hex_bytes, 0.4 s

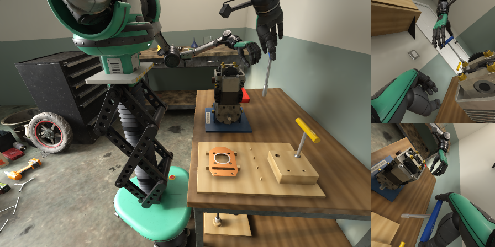R 268 112 602, 38 92 -13, 24 4 97, 96, tips 18 -9 121, 22 117 119, 4 120 124, -15 130 111, -33 115 94. L 302 201 878, 27 81 -52, -35 59 73, 16, tips 15 -31 124, 21 -62 125, 4 -62 125, -12 -63 122, -28 -65 109. Base. Camera 1242, -3 51 86, 100 6 0

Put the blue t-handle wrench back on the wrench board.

7985A0BC674F7EF67400B800800800800800800800800800800800800800800800800800800800800800D4C800800800800800800800800800800800800800800800800800800
